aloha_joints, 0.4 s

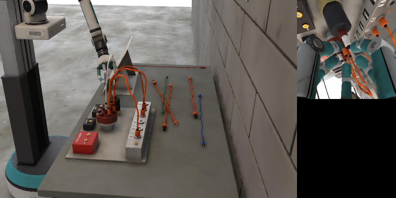R joints 25 47 110 -124 28 151, 581 -352 173, 35 -60 -72, 40 -60 70, 32, tips 0 -24 146, 22 -7 146, 14 20 147, -14 19 146, -23 -7 146. Torso joints 867. Base. Camera 934 -1945 832, -9 90 -42, 100 10 0
[0.437, 0.827, 1.928, -2.162, 0.496, 2.641, 0.20, 0.000, -0.024, 0.146, 0.022, -0.007, 0.146, 0.014, 0.020, 0.147, -0.014, 0.019, 0.146, -0.023, -0.007, 0.146, 0.867, 0.000, 0.000, 0.000]

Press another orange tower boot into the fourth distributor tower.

[0.407, 0.676, 2.040, -2.050, 0.494, 2.435, 0.20, 0.000, -0.023, 0.147, 0.022, -0.007, 0.146, 0.014, 0.019, 0.146, -0.014, 0.019, 0.147, -0.022, -0.007, 0.146, 0.867, 0.000, 0.000, 0.000]
